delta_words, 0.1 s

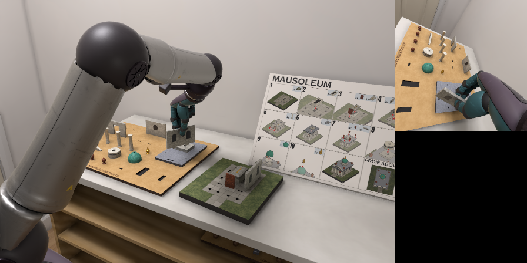R -49 365 851, -1 100 2, -50 -2 87, 1, tips 15 38 124, 24 53 125, 7 54 125, -10 43 56, -22 42 51. Base. Camera 486, 0 40 92, 100 0 0

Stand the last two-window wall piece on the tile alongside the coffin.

R right 61 down 5 near 40 ccw 12 close 1t502515494i498492497m499492496r500500500l501499501 B500500500
